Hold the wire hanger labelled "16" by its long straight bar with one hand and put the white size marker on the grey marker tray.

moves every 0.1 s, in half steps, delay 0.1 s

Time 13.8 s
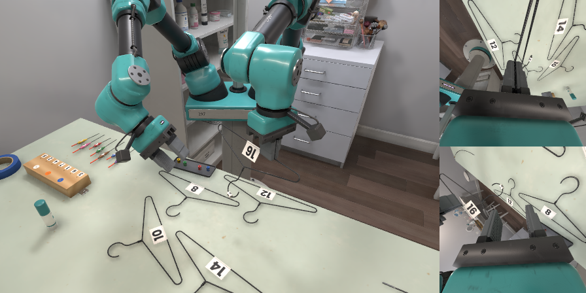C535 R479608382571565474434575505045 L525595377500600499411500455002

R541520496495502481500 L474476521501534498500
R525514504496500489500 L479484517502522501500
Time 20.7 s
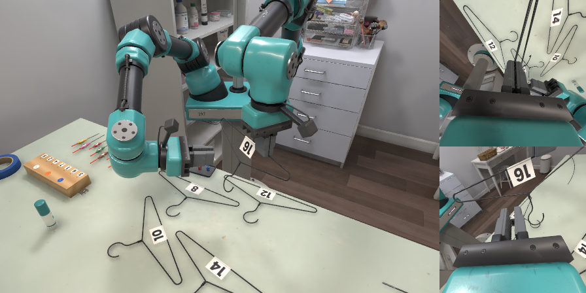C535 R492606394596525512512505401010 L526595369498600496418496443002

R456538587500520550500 L528528443494438505500
R462544587499520554500 L527530445492438507500
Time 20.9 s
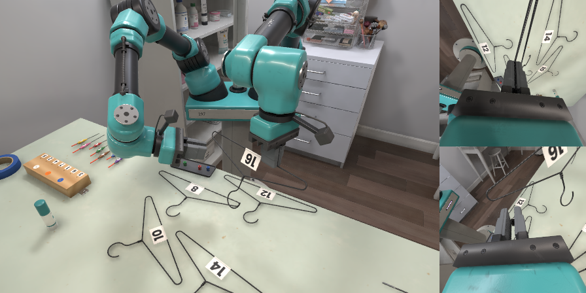C535 R488611404590543505502506400010 L529598363497600493434493425002

R463546585500520556500 L528530446491438506500
R465552582500520553500 L529536449491438506500
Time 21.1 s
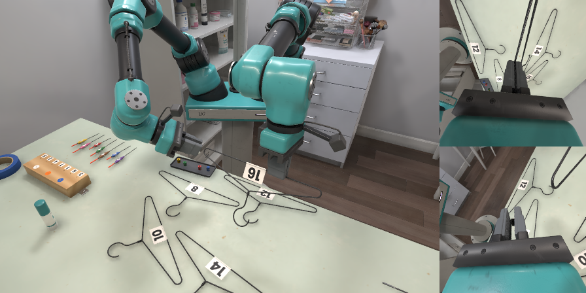C535 R485615411583556500495506400010 L531601359497599490448490415002

R468558581500520553500 L528542451491438506500
R470568583501520551500 L528554456492438507500
